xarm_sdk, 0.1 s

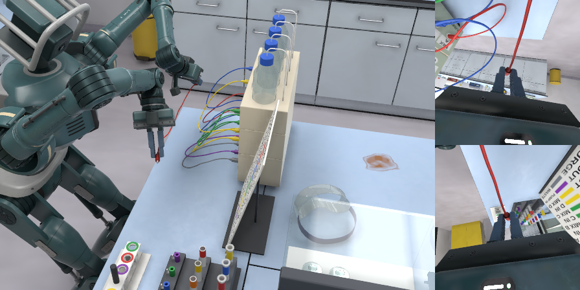R 371 -69 163, 24 -62 -75, 96 26 9, 12. L 377 331 157, 25 61 -75, -95 29 -8, 12. Base. Camera 771 -1043 1048, -18 75 -64, 97 23 0
right.set_servo_cartesian([370.9, -68.9, 163.0, 173.2, 41.1, 100.9])
right.set_gripper_position(94)
left.set_servo_cartesian([376.6, 331.1, 156.6, -174.0, 41.1, -103.0])
left.set_gripper_position(94)
base.move(0.0, 0.0, 0.0)

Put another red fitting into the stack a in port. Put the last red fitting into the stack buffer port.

right.set_servo_cartesian([383.3, -57.8, 210.9, 169.4, 39.5, 106.7])
right.set_gripper_position(0)
left.set_servo_cartesian([386.7, 334.4, 201.8, -170.2, 39.4, -108.5])
left.set_gripper_position(3)
base.move(0.2, 0.0, 0.0)
